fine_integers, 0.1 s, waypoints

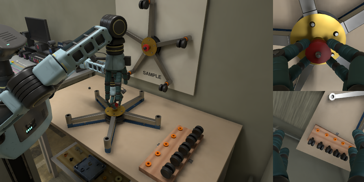R 474 35 398, 0 0 -100, 0 100 0, 112, tips 19 -66 131, 19 66 131, -19 66 131, -19 -66 131. L 357 380 107, 0 0 -100, -45 -89 0, 27, tips 19 21 130, 19 -22 131, -19 -22 131, -19 22 131. Base. Camera 639 -575 715, -13 88 -46, 99 15 -1
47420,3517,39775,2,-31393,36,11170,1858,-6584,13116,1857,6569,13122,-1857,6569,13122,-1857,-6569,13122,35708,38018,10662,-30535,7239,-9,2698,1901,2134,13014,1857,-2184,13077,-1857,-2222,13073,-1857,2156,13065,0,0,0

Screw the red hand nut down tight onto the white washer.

47465,3488,39812,11,-31406,14,11170,1858,-6583,13116,1857,6567,13123,-1857,6567,13123,-1857,-6567,13123,35742,38034,10680,-23844,20439,-25,1198,1863,1512,12842,1857,-1130,12717,-1857,-1077,12716,-1857,1084,12756,13,-8,-1
